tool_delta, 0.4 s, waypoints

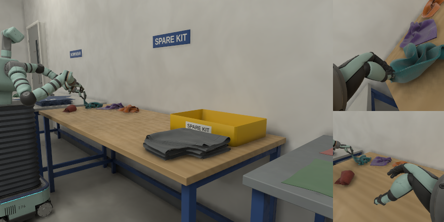R -694 149 1846, -41 77 50, 72 -7 69, 70, tips 12 -2 105, 18 81 105, 4 81 105. L -822 266 2413, 31 94 13, -87 34 -36, 0, tips 13 -35 104, 18 -41 105, 4 -41 107. Base. Camera 349, 0 16 99, 100 0 0

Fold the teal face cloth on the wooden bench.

R500500500t500500499i500500500m500500500 L514478455493499497500t504471485i497519490m500512493 B500500500
